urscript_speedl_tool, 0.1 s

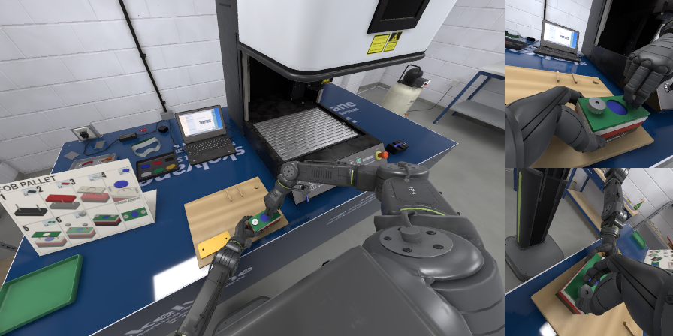R 93 637 346, 7 100 6, -76 9 -64, 28, tips 13 19 105, 20 59 105, 5 60 105, -8 34 52, -18 33 47. L 14 683 301, 75 55 37, 44 0 -90, 52, tips 13 -9 104, 19 -73 106, 5 -72 105, -8 -36 48, -18 -34 43. Base. Head -26 47. Camera 723, 0 73 68, 100 0 0

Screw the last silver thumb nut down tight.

speedl(in_tool([-0.003, -0.002, 0.006, 0.03, 0.02, -0.28]), a=5) # right
rq_move(199) # right
set_thumb([-0.004, -0.047, 0.020]) # right
set_index([0.000, 0.009, 0.010]) # right
set_middle([0.000, -0.011, 0.010]) # right
set_ring([0.000, 0.000, 0.000]) # right
set_little([0.003, 0.003, 0.011]) # right
speedl(in_tool([0.000, 0.000, 0.000, 0.00, 0.00, 0.00]), a=5) # left
rq_move(139) # left
set_thumb([-0.008, 0.038, 0.032]) # left
set_index([0.008, -0.036, 0.012]) # left
set_middle([0.002, -0.026, 0.010]) # left
set_ring([0.000, 0.000, 0.000]) # left
set_little([-0.002, -0.010, -0.011]) # left
set_base([0.000, 0.000, 0.00])
set_head([0.00, 0.00])
